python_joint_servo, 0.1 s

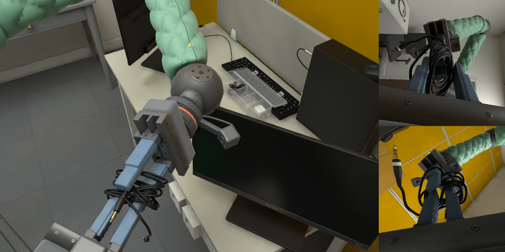R joints 122 31 -132 130 -81 -36 -168, 584 119 591, 9 100 2, -97 8 22, 13. L joints 104 68 -110 127 9 38 155, 584 126 594, -10 -99 -3, -21 0 98, 36. Torso joints 828. Camera 742 -66 951, -25 65 -72, 95 31 -5
right.servo_j([2.137, 0.547, -2.308, 2.265, -1.413, -0.629, -2.936])
right.gripper.move(0.013)
left.servo_j([1.819, 1.183, -1.926, 2.218, 0.154, 0.661, 2.702])
left.gripper.move(0.036)
torso.move(0.828)

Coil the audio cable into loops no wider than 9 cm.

right.servo_j([2.143, 0.547, -2.312, 2.267, -1.414, -0.625, -2.978])
left.servo_j([1.916, 1.178, -1.990, 2.232, 0.049, 0.615, 2.819])
left.gripper.move(0.044)
